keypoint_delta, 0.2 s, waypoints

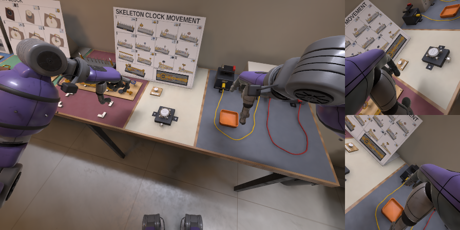R 192 318 255, 0 100 0, 0 0 100, 72, tips 15 -12 123, 15 106 124, 6 44 75, -10 40 66. L -197 373 331, -1 100 -1, -71 -1 -70, 32, tips 16 -14 109, 16 -79 109, 6 -44 74, -10 -40 66. Base. Camera 1308, 0 83 56, 100 0 0

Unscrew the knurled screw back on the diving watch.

R500500500500500505500500496t500500500i500500500m500500501r500500501 L521509501498501516507499489t499498500i500503499m500500499r500500500
